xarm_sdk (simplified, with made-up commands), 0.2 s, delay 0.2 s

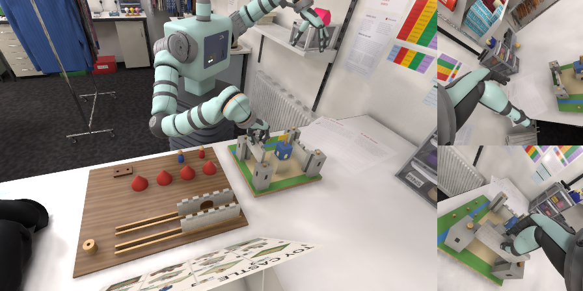R 462 -305 1111, 0 7 -100, 64 77 5, 6, tips 13 29 104, 18 47 105, 4 48 104. L 468 -6 1354, 0 0 -100, -100 0 0, 81, tips 13 10 103, 18 -89 104, 3 -90 105. Base. Camera 666 -845 1567, -42 64 -65, 82 58 4
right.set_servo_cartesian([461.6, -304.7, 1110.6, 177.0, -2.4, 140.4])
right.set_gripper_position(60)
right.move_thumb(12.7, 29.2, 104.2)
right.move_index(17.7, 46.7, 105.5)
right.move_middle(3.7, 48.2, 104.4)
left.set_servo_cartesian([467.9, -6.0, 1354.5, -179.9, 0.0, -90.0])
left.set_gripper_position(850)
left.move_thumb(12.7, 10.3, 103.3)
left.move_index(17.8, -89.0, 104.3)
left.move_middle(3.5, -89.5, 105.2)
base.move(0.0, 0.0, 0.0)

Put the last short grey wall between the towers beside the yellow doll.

right.set_servo_cartesian([460.9, -304.8, 1103.8, 177.0, -2.4, 140.4])
right.set_gripper_position(0)
right.move_thumb(14.6, 40.8, 100.3)
right.move_index(17.0, 38.4, 102.4)
right.move_middle(3.7, 45.4, 102.8)
left.set_servo_cartesian([467.9, -5.9, 1354.4, -179.9, 0.1, -90.0])
base.move(0.1, -0.1, 0.0)
